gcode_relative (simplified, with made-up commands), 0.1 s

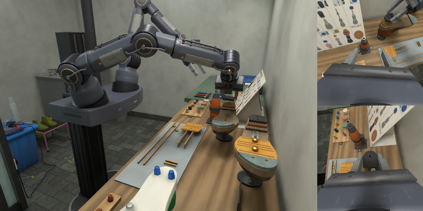R 656 114 998, 0 67 -74, 100 0 0, 46. L 475 285 1067, 63 -23 -74, -34 -94 0, 70. Base. Camera 728 -788 1249, -41 85 -33, 90 43 -2

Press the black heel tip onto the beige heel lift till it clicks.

T1 G91 G1 X0.7 Y0.0 Z-4.4 A0.0 B0.0 C0.0 S36.4
